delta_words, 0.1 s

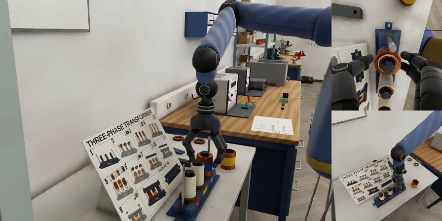R 146 453 1010, 1 100 -1, 91 -1 -41, 66, tips 0 -45 177, 15 44 178, -15 44 178. Base. Camera 551, 0 26 97, 100 -1 0

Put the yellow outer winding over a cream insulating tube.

R right 0 open 3t500498500i500501500m500501500 B500500500
